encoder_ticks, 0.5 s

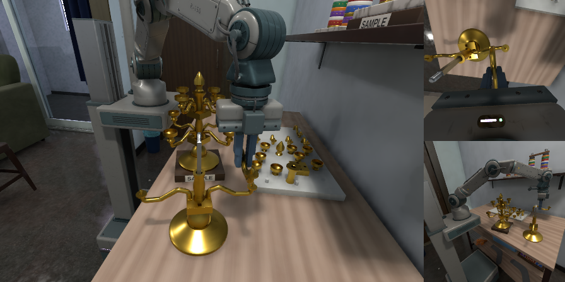R joints 62 53 20 58 -16 70 -147, 468 -528 220, 2 0 -100, 98 22 2, 11. Torso joints 576. Base. Camera 439 -885 439, -9 89 -45, 99 12 3
2755,2656,2280,2710,1862,2848,376,11,576,0,0,2048

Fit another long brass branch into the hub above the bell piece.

2821,2734,2268,2671,1851,2806,297,0,576,0,0,2048
